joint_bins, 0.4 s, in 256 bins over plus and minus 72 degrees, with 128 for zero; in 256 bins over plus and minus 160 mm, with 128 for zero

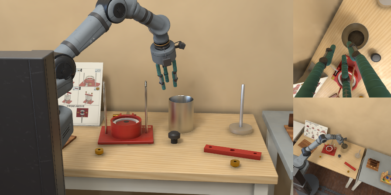R joints 10 34 47 71 5 48 128, 664 -374 213, 40 -11 -91, -27 -96 0, 42. Torso joints 812. Base. Camera -1084 -455 723, 95 10 -31, 10 -100 -1

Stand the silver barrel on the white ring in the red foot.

126 128 141 125 134 116 129 85 128 128 128 128
